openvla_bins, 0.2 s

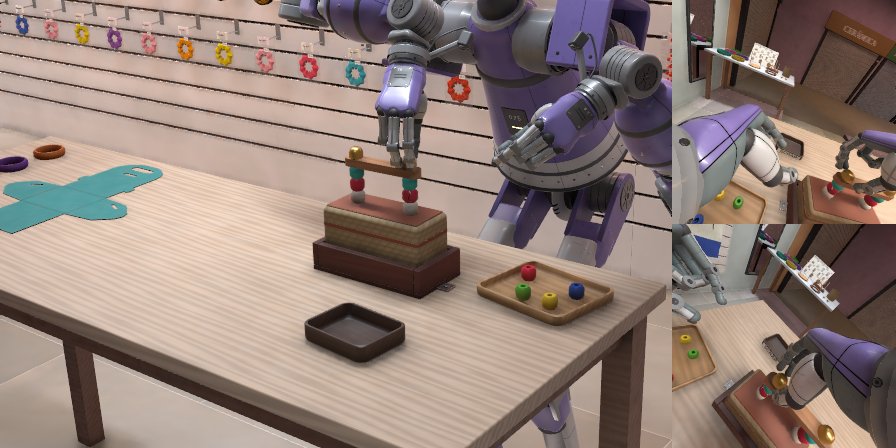R 111 -103 1711, 5 93 37, -35 36 -86, 29, tips 15 25 124, 24 69 126, 6 69 125, -10 41 65. L 244 -103 1631, -75 48 45, 30 -36 88, 22, tips 15 -21 125, 15 -73 125, 6 -44 74, -10 -40 66. Base. Camera 736, -5 -93 -36

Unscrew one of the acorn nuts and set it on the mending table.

128 128 128 132 207 158 75 128 128 128 128 126 127 128 128 128 128 128 128 128 128 128 128 128 128 59 128 128 128 128 128 128 128 128 128 128 128 128 128 128 128
